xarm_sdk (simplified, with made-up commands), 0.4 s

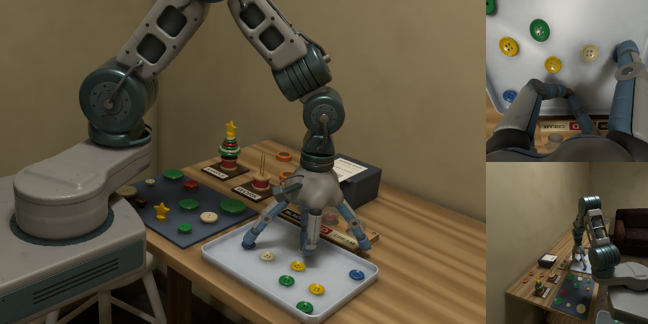R 433 -234 24, 0 -1 -100, 70 71 -1, 8, tips 0 -14 156, 109 0 150, 0 14 156, -109 0 150. Base. Camera -289 -740 560, 66 63 -40, 71 -70 6
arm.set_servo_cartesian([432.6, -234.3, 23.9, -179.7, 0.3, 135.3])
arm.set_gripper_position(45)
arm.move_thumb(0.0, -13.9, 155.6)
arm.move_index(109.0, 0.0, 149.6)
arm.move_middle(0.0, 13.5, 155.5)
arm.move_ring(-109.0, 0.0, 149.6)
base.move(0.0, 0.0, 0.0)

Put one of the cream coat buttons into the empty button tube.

arm.set_servo_cartesian([432.5, -234.7, 32.3, -179.7, 0.2, 135.4])
arm.set_gripper_position(0)
arm.move_thumb(0.0, 2.1, 146.6)
arm.move_index(104.5, 0.0, 152.2)
arm.move_middle(0.0, -10.5, 139.5)
arm.move_ring(-104.5, 0.0, 152.2)
base.move(0.0, -0.2, 0.0)
